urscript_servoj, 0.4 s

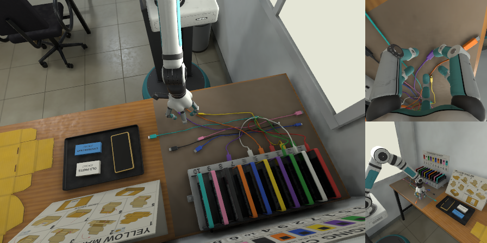R joints 7 31 111 9 32 -122, 577 -43 853, 10 7 -99, -31 95 4, 61, tips 0 -39 147, 36 -12 147, 23 31 147, -23 31 147, -37 -11 146. Torso joints 654. Base. Camera 929 -98 1599, -38 6 -92, 20 98 -2
servoj([0.1246, 0.5497, 1.9432, 0.1592, 0.5572, -2.1357])
rq_move(156)
set_thumb([0.000, -0.039, 0.147])
set_index([0.036, -0.012, 0.147])
set_middle([0.023, 0.031, 0.147])
set_ring([-0.023, 0.031, 0.147])
set_little([-0.037, -0.011, 0.146])
set_torso([0.654])
set_base([0.000, 0.000, 0.0000])

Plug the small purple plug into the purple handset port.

servoj([0.1198, 0.5817, 1.9293, 0.1540, 0.5394, -2.0949])
set_index([0.036, -0.012, 0.146])
set_middle([0.023, 0.032, 0.147])
set_ring([-0.024, 0.032, 0.147])
set_little([-0.038, -0.011, 0.147])
set_base([0.000, 0.000, 0.0001])
